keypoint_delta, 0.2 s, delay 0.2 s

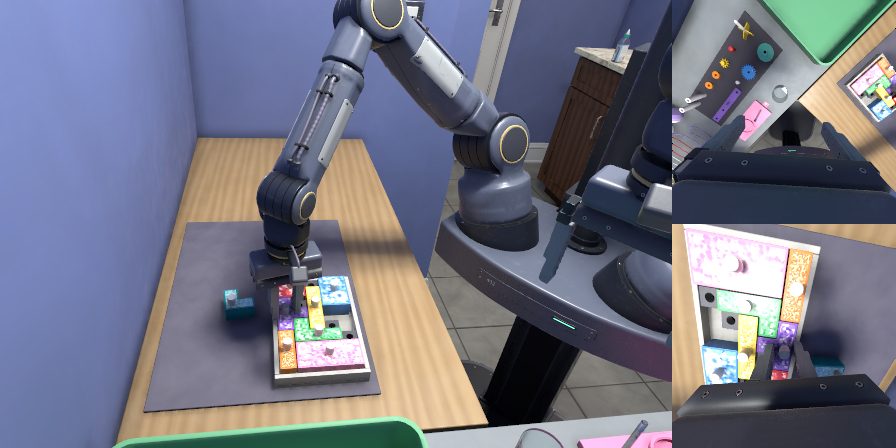R -48 574 586, 0 100 0, -93 0 -37, 28. L 290 293 333, 0 100 0, -71 0 70, 110. Base. Camera 627, 4 56 83, 100 -7 0

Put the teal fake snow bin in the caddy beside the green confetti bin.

R494469501 L500500500500500500500500500 B500500500
